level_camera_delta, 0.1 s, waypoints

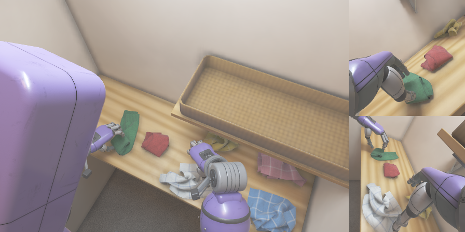R 36 785 258, 0 100 0, -40 0 92, 96, tips 15 -12 123, 21 106 124, 4 107 125, -13 107 122. L -263 883 395, 22 94 27, -59 35 -73, 45, tips 15 -17 125, 21 -77 126, 4 -77 126, -12 -77 122. Base. Camera 1748, -4 87 49, 100 5 0

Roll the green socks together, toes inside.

R500500501t500500500i500500500m500500500r500500500 L498506498504505496498t500500500i500500500m500500500r500500500 B500500500
